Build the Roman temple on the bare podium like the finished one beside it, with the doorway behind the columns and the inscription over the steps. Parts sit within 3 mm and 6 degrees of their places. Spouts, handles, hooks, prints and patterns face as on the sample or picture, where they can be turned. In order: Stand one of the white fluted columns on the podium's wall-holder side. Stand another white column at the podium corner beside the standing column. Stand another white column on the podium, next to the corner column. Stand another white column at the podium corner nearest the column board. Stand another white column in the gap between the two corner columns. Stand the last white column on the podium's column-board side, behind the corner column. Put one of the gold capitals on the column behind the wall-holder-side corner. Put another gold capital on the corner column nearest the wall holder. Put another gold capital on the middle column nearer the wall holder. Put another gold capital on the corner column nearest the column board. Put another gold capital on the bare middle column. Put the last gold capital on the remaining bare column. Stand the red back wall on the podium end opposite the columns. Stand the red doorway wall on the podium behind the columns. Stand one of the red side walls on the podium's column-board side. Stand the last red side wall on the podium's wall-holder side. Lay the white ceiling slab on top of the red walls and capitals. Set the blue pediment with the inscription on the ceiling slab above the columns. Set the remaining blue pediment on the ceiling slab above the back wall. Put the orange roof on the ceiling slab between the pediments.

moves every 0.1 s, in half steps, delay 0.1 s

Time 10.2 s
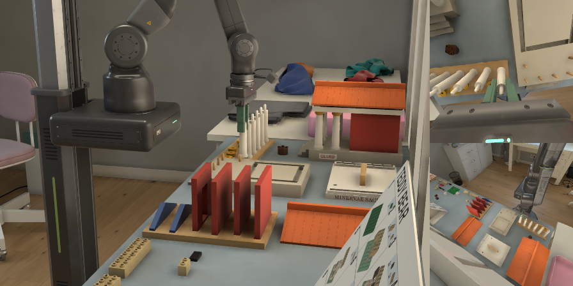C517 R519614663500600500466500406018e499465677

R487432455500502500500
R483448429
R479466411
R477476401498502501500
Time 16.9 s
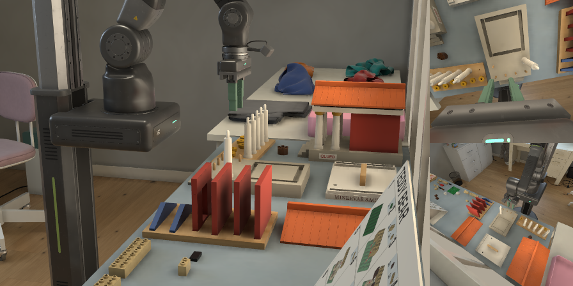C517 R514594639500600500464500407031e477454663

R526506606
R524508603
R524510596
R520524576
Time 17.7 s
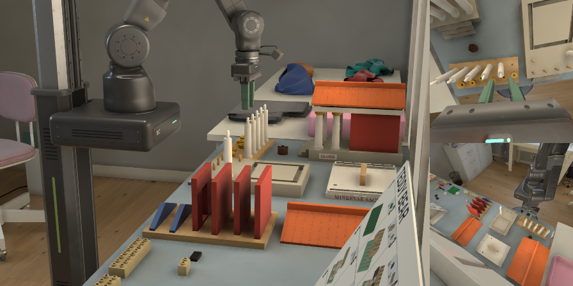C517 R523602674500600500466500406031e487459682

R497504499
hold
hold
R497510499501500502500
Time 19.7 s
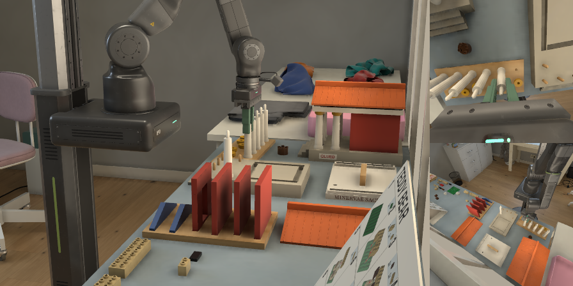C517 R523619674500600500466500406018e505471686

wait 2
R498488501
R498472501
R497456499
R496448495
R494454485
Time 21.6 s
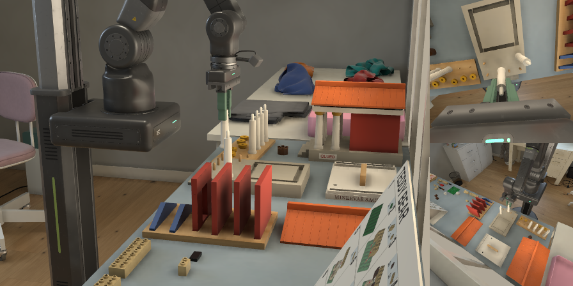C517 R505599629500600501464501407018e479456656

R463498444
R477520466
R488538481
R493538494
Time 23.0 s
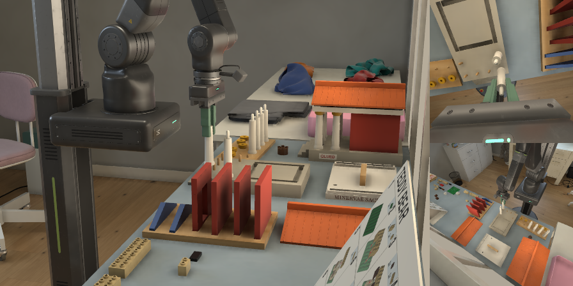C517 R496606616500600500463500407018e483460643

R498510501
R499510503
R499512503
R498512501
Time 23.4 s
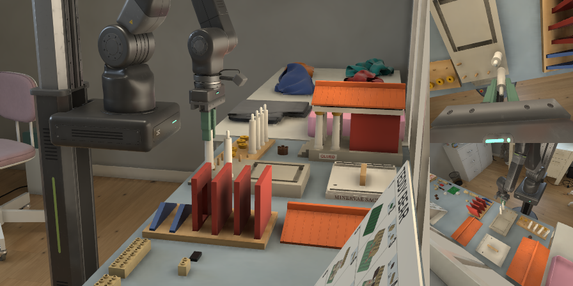C517 R496609616500600500463500407018e485462642

R498510501
R498510501
R498510501498500501500
R500512500
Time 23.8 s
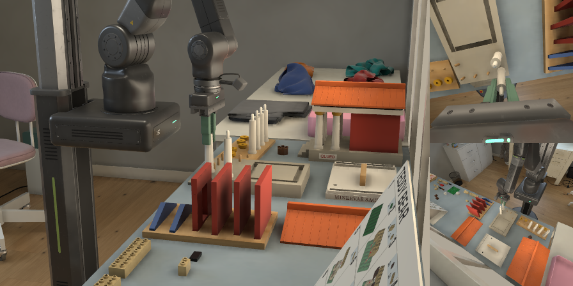C517 R496611616500600500463500407018e488463640

R500512500
R498508501
hold
hold
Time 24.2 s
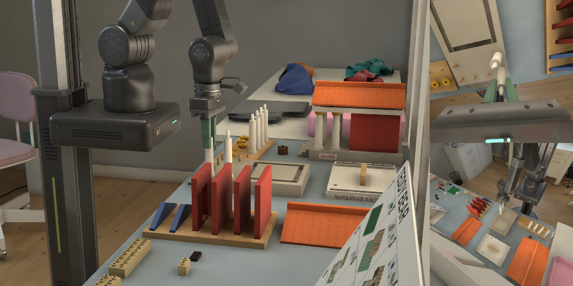C517 R496613616500600500463500407018e490465639

R498500501500500500513
hold
hold
hold
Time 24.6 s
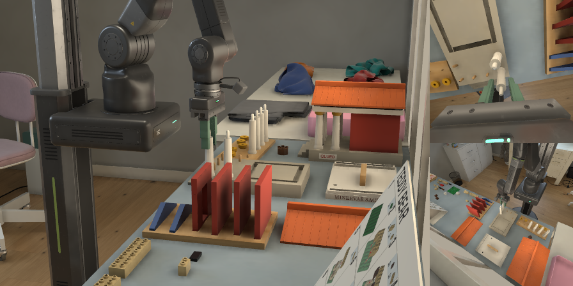C517 R496613616500600500463500407031e490465639

hold
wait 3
R501486502
R501470502
R498444501
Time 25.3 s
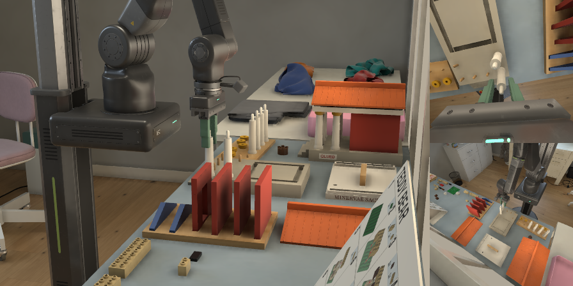C517 R497611616500600500463500407031e489464639

R498428501
R499426503
R503436507
R511458521500494500500
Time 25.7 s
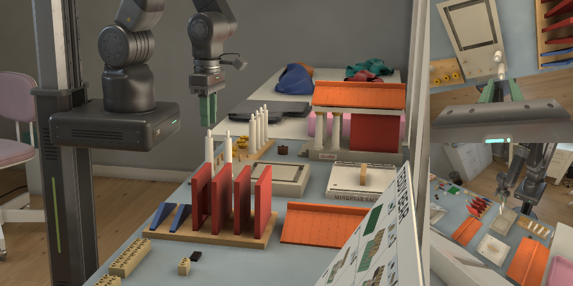C517 R496597616500600500463500407031e476456648

R523480538501486502500
R537496560501480502500
R547502580500476500500
R551504593500472500500
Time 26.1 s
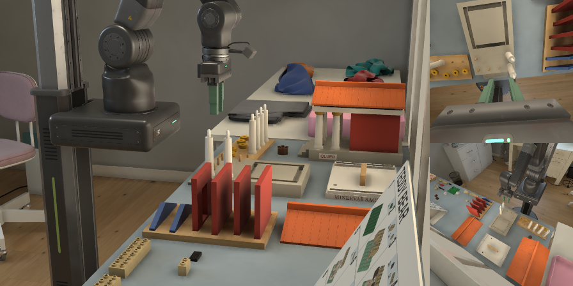C517 R503593626499600500474499403031e472453656

R551504598502470499500
R550506601502470499500
R548506601502470499500
R545504605502470499500
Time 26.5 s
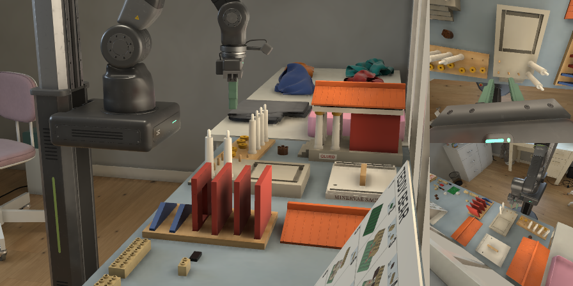C517 R513594646499600499495499400031e476453666

R541504606502470499500
R537504606502468499500
R534504605502468499500
R528506597502472499500
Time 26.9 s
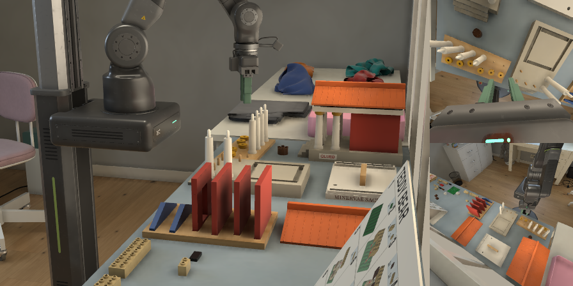C517 R522595669499600499518499402031e479455677

R524508586502476499500
R515522561502482499500
R509536535502490499500
R504540514
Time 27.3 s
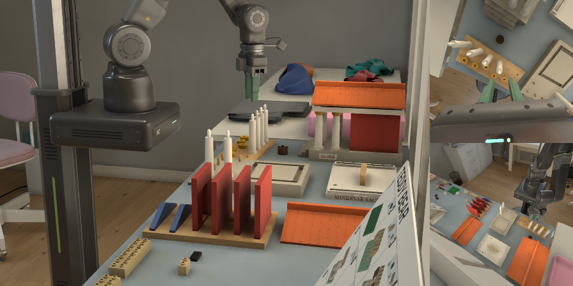C517 R526599685500600499533499406031e483457686

R502532504
R500518500
R497506499
hold
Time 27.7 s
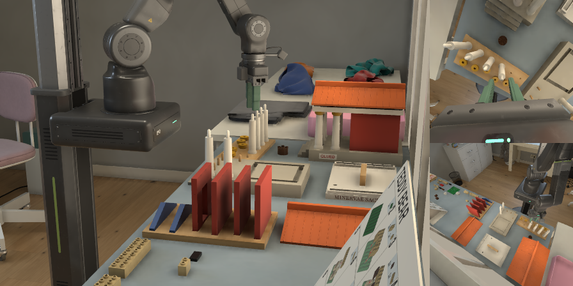C517 R527605686500600500534500406031e490461689

hold
R498508496
R497520497
R497534497500498500500
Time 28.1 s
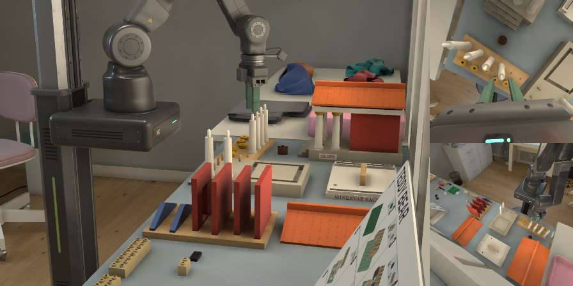C517 R527606686500600500534500406031e490462690

R497544497
R499546498
R499542498
R499530498
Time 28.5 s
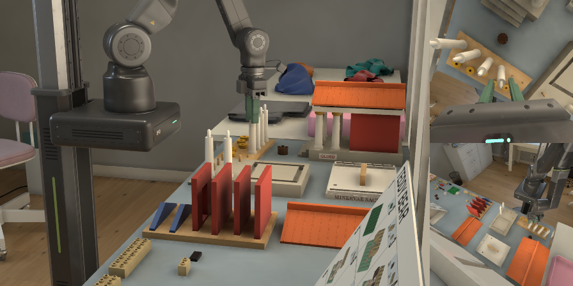C517 R527615685500600500535500406031e499467692

R497520499
R498510501
hold
hold
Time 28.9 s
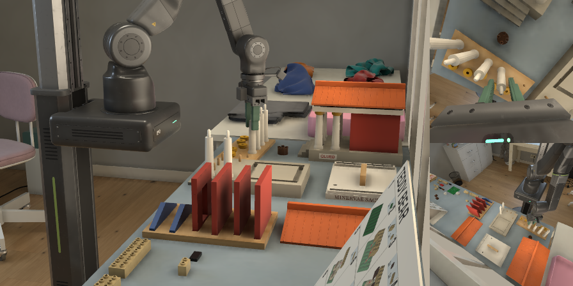C517 R527619685500600500535500406031e504471694

R497498499500500500469
hold
hold
hold
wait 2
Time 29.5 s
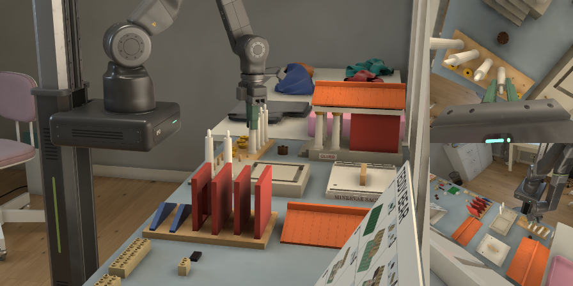C517 R527619685500600500535500406018e503471694

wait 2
R499486498
R499472498
R497454499
R497446497
R494454485500498500500
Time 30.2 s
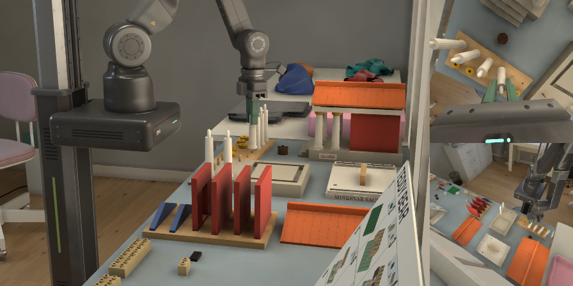C517 R527614685500600500535500406018e499467692

R490468467500494500500
R484478444500490500500
R478482424500486500500
R470484410500484500500
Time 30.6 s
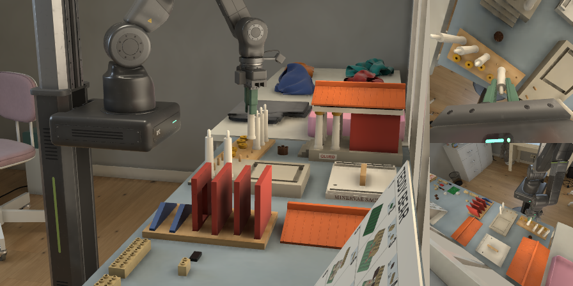C517 R525606679500600500539500408018e491462686

R465482404499482498500
R460482402499482498500
R458480403498480501500
R453480405498480501500
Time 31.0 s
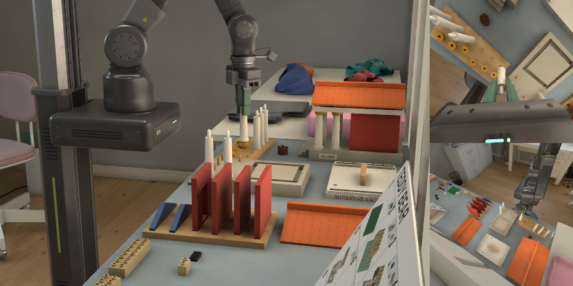C517 R518603659501600501550500413018e487458673

R450480408498482501500
R446482410498482501500
R448484414498482501500
R454490428499484498500
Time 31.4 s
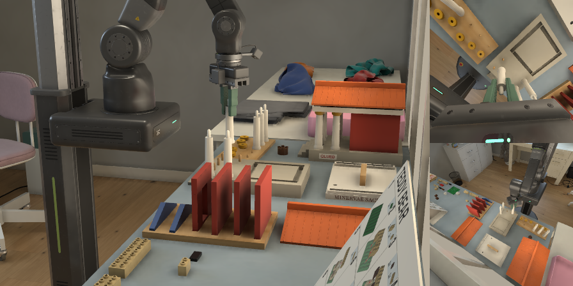C517 R508599639500600501562501421018e479455662

R463498444500488500500
R474518465498492501500
R486536482
R495540493
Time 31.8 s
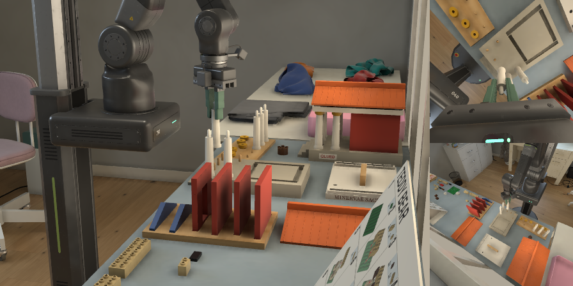C517 R500599627501600501569500427018e477455654

R499530498
R498516501
R499504503
hold
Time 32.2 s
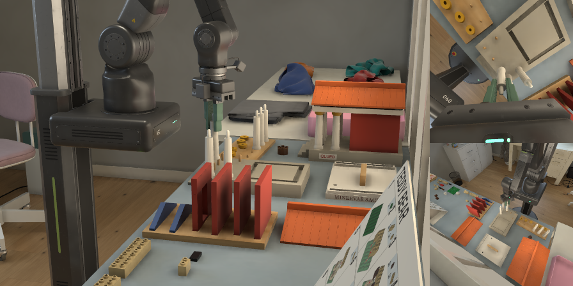C517 R499605626500600500569500427018e484459650

hold
hold
R498504501
R498510501
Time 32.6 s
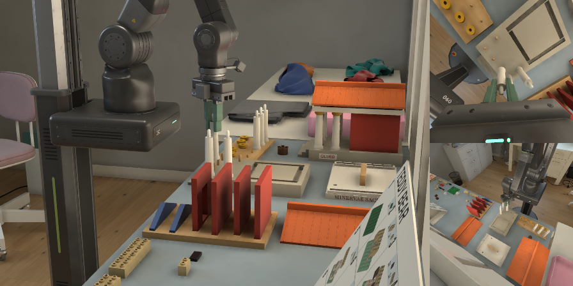C517 R499605626501600500569500427018e484459651

R500512500
R500510500
R498510501
R498510501
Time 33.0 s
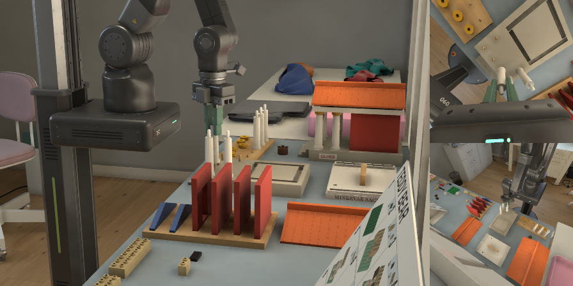C517 R499608626500600500569500427018e487460649

R499510503
R501512502
R500512500
R500512500500500500500
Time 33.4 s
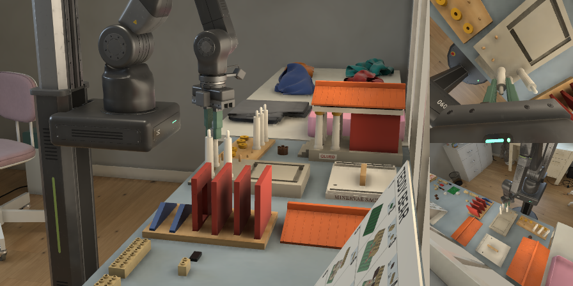C517 R499611626500600500569500427018e490462648

R500510500
R499510503
R498508501
hold
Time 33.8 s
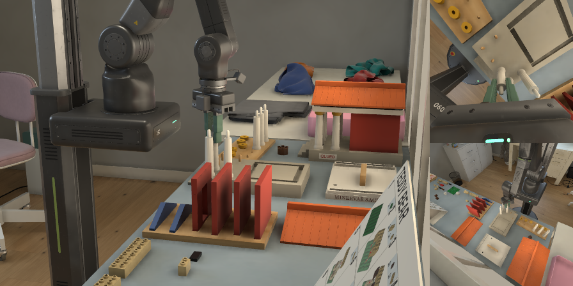C517 R499613626500600500569500427018e493464647

hold
R500500500500500500513
hold
hold
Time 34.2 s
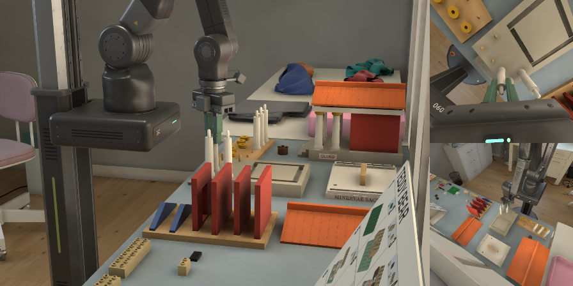C517 R499613626500600500569500427018e493464647

hold
hold
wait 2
R499486503
R498468501
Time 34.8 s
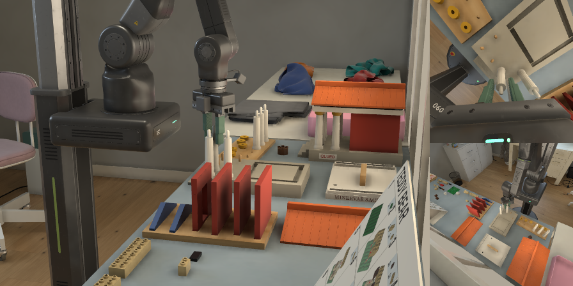C517 R499613626500600500569500427031e493465646

R498444501
R498426501
R499424503
R503436507
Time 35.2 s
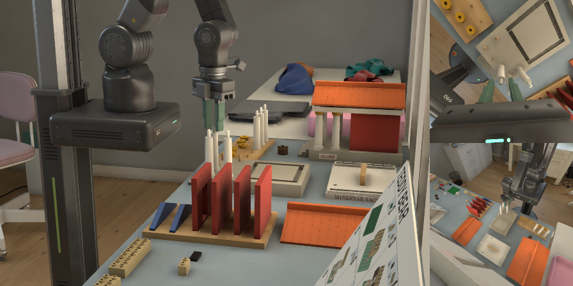C517 R499603626500600500569500427031e481457652

R516460522500502500500
R529482538500504500500
R547496558500506500500
R560502574500508500500
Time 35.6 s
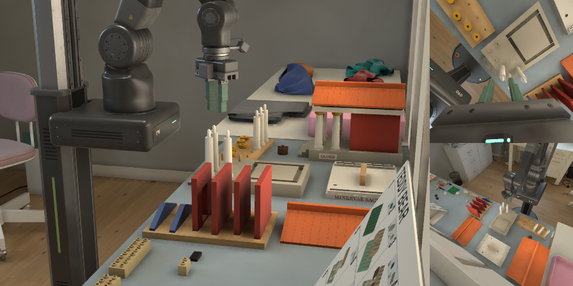C517 R502593630500600500568500427031e471452659

R561504587500508500500
R558506595500510500500
R555506598500510500500
R552506600502510499500
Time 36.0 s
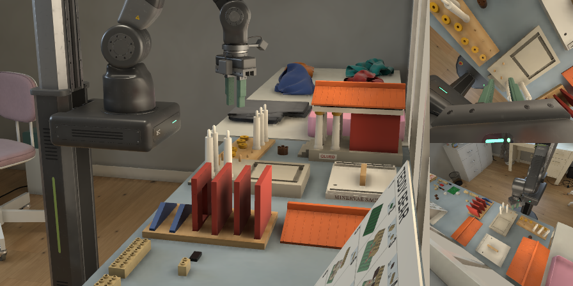C517 R515594648500600499563499422031e476453668

R544504603502510499500
R537504606502510499500
R531504608502510499500
R526506606502510499500
